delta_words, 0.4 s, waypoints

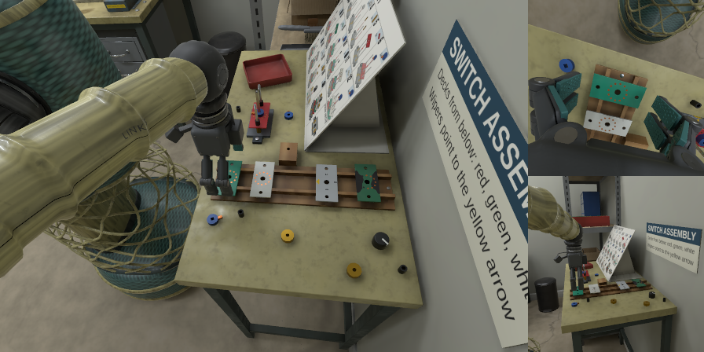R -119 470 373, -1 100 0, 13 0 99, 108. Camera 521, -7 80 60, 100 8 0

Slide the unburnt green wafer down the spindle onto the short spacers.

R left 1 down 33 away 3 tipaway 0
